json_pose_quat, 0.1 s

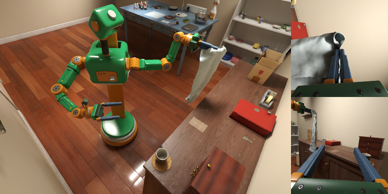R 423 105 940, 6 98 20, 100 -6 0, 80. L 182 628 1172, 66 75 1, -1 -1 100, 3. Camera 908 200 1554, -69 6 -72, 4 100 5
{"right": {"position": [0.423, 0.105, 0.940], "rotation": [0.531, -0.462, -0.434, -0.562], "gripper": 0.080}, "left": {"position": [0.182, 0.628, 1.172], "rotation": [0.252, 0.247, 0.657, 0.666], "gripper": 0.003}}

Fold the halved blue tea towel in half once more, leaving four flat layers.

{"left": {"position": [0.206, 0.640, 1.170], "rotation": [0.255, 0.245, 0.654, 0.669], "gripper": 0.000}}
